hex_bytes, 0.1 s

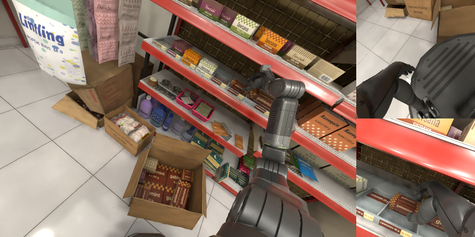R 459 226 570, -11 82 56, 44 -47 77, 52, tips 15 13 124, 23 81 125, 7 80 125, -10 40 64, -22 40 58. L -62 745 -223, 34 93 -16, 44 -31 -85, 96, tips 15 12 123, 21 -106 124, 4 -106 125, -13 -107 122, -28 -104 102. Base. Head -48 29. Camera 1050, 25 70 67, 94 -34 0

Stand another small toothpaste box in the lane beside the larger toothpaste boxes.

81D7B37D280080080073E8008008008008008008008008008008008008037FA813800800800800800800000800800800800800800800800800800800800800800800800800800800800
